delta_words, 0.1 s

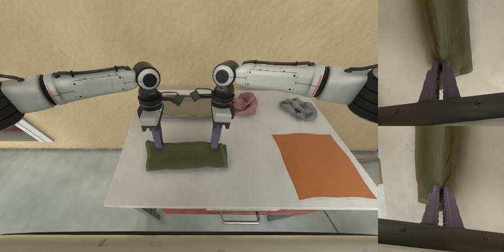R 96 472 285, -3 96 -28, 7 28 96, 8. L -113 473 288, 0 98 -20, -1 -20 -98, 7. Base. Head 0 52. Camera 1331, 0 79 62, 100 0 0

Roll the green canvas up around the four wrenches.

R up 8 away 8 tipaway 1 ccw 2 close 3 L up 8 away 4 tipnear 2 open 1 E500501
